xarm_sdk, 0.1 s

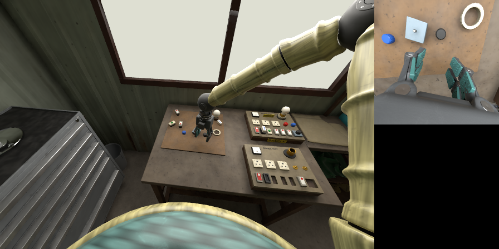R 666 13 78, 0 0 -100, -33 -94 0, 59. Base. Camera 130 14 691, 70 12 -71, 17 -99 0
arm.set_servo_cartesian([665.9, 13.2, 78.0, 179.8, 0.2, -19.4])
arm.set_gripper_position(448)
base.move(0.0, 0.0, 0.0)

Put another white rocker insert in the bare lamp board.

arm.set_servo_cartesian([702.4, 62.3, 75.9, 180.5, 0.1, -40.4])
